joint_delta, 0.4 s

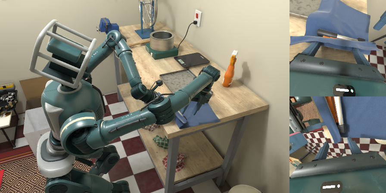R joints 112 16 -113 44 -52 115 -61, 528 -181 967, -40 1 -92, 92 0 -40, 60. L joints 130 -4 -116 104 -105 67 -67, 475 -69 922, 74 0 -67, 0 -100 0, 100. Torso joints 244. Base. Camera 78 -832 1647, 27 75 -61, 94 -34 -1

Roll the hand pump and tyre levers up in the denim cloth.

R518603536597521409507500 L489512509468539491444500
